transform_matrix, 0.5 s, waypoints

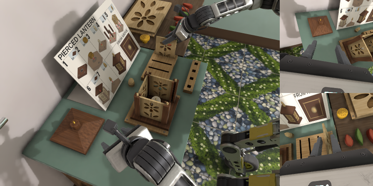R 585 -306 123, 67 -3 -74, -5 -100 0, 26. L 602 258 209, 62 -37 -70, -51 -86 0, 58. Base. Camera 451 463 746, 20 -56 -80, -95 -31 -2
right matrix: 0.742 -0.050 0.668 0.585 -0.037 -0.999 -0.034 -0.306 0.669 0.001 -0.743 0.123; gripper: 0.026
left matrix: 0.600 -0.511 0.616 0.602 -0.356 -0.860 -0.366 0.258 0.716 0.001 -0.698 0.209; gripper: 0.058
base: 0.000 0.000 0.000

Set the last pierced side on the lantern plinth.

right matrix: 0.741 -0.049 0.669 0.586 -0.036 -0.999 -0.034 -0.305 0.670 0.001 -0.742 0.120; gripper: 0.000
left matrix: 0.601 -0.508 0.617 0.602 -0.356 -0.861 -0.363 0.258 0.716 -0.001 -0.699 0.209
